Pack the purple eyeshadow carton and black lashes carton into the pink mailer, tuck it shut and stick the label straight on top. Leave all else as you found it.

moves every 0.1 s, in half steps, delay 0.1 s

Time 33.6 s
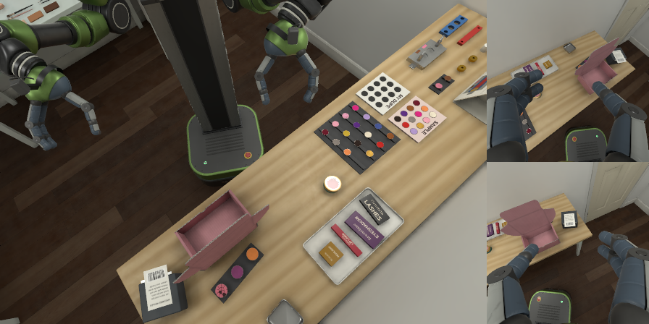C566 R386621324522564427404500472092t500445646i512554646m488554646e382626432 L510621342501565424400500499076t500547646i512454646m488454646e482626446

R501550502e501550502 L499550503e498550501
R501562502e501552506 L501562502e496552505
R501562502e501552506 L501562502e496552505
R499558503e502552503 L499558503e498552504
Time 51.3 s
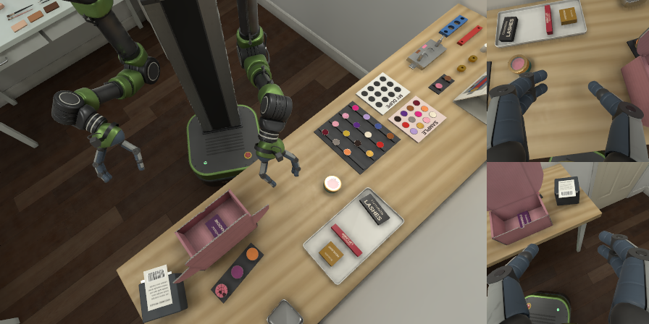C566 R386679324522564427404500472092t500445646i512554646m488554646e382684431 L513703325537575445411512456062t500540645i512461647m488461647e487685443

L637512530501504497500
L639512514
L639514500500504500500
L638514482
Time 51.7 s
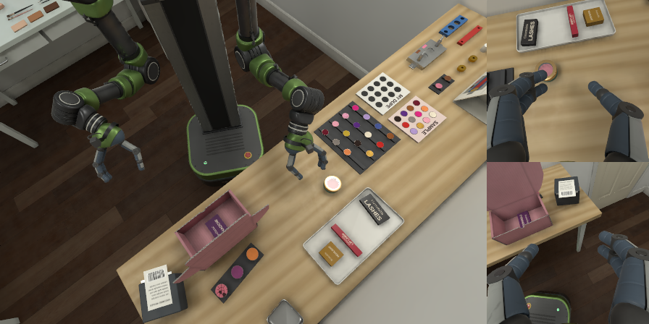C566 R386679324522564427404500472092t500445646i512554646m488554646e382684431 L536706330537574444410513458062t500540645i512461647m488461647e487685439

L634514465502504499500
L628514448
L621516436501504497500
L611522425
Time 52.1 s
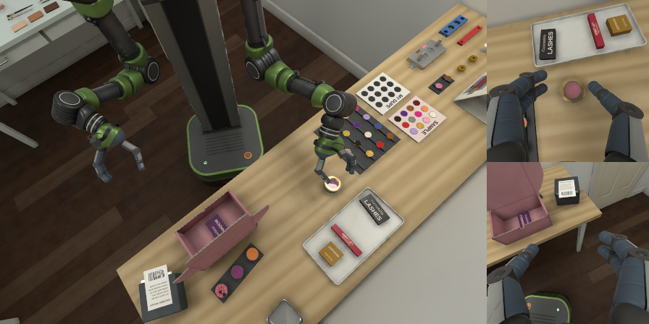C566 R386679324522564427404500472092t500445646i512554646m488554646e382684431 L559708325535574443409513461062t500540645i512461647m488461647e499683426

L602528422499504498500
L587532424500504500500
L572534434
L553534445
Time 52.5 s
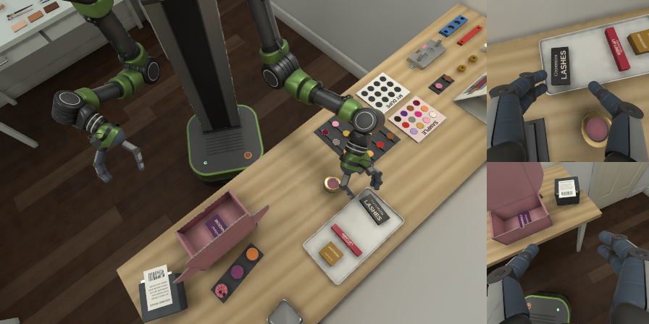C566 R386679324522564427404500472092t500445646i512554646m488554646e382684431 L577713312534574442408514463062t500540645i512461647m488461647e513677412

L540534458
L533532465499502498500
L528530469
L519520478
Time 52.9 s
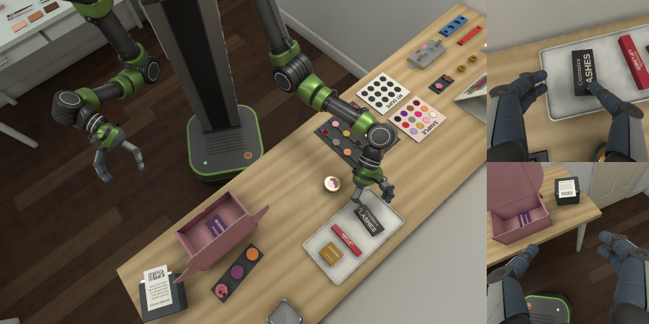C566 R386679324522564427404500472092t500445646i512554646m488554646e382684432 L585719304534574442408513464062t500540645i512461647m488461647e522672404

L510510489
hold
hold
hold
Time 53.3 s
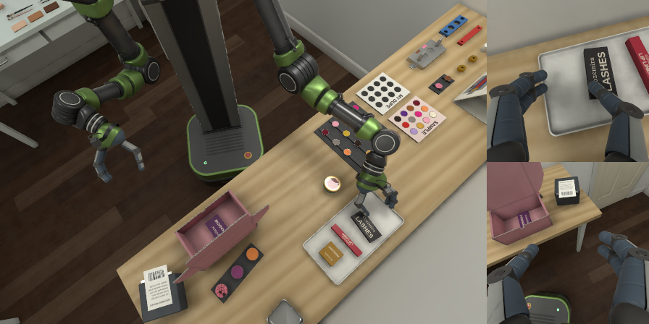C566 R386679324522564427404500472092t500445646i512554646m488554646e382684432 L588722301533574442408514464062t500540645i512461647m488461647e525669401

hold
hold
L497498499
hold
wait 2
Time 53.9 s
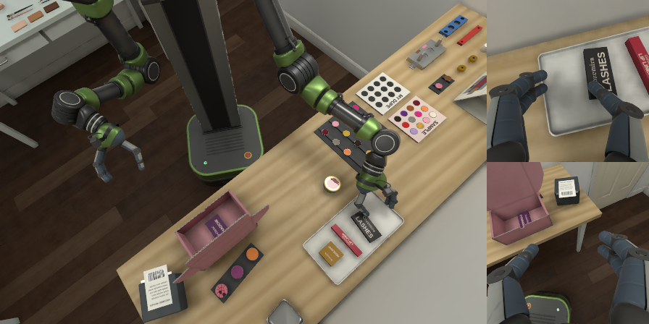C566 R386679324522564427404500472092t500445646i512554646m488554646e382684432 L587722301534574442408514464062t500540645i512461647m488461647e525669401

L483470480t500496500i500504500m500504500
L466450457t500497500i500502500m500502500
L454458442502500499500t500494499i500505499m500505499
L453488440t500499500i500501500m500501500
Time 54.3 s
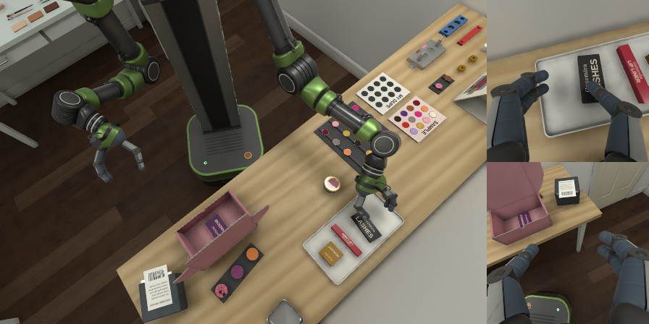C566 R386679324522564427404500472092t500445646i512554646m488554646e382684432 L585718296534574442408514464058t500538645i512463647m488463647e524669399

L459520450t500496500i500504500m500504500
L469534463t500500501i500500501m500500501
L481528477t500496500i500503500m500503500
Lt500501500i500499500m500500499
